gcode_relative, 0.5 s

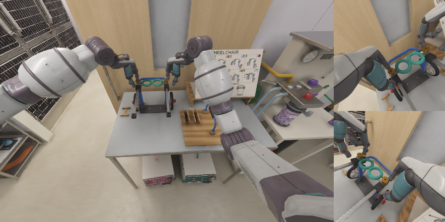R 759 -63 1129, -6 20 -98, 91 42 3, 26, tips 21 24 153, 22 87 154, 9 54 93. L 754 146 1131, -1 -20 -98, -98 18 -3, 27, tips 21 -24 153, 22 -90 155, 8 -54 93. Head -3 47. Camera 125 -8 1536, 68 -3 -73, -5 -100 0

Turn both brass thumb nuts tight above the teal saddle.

T1 G91 G1 X-14.4 Y8.2 Z-0.5 A0.0 B0.0 C0.1 S27.5
T1 M100 (index) -0.8 3.2 0.0
T2 G91 G1 X-13.3 Y-6.7 Z-0.3 A0.0 B0.0 C0.1 S27.3
T2 M100 (index) -1.0 -1.1 0.1
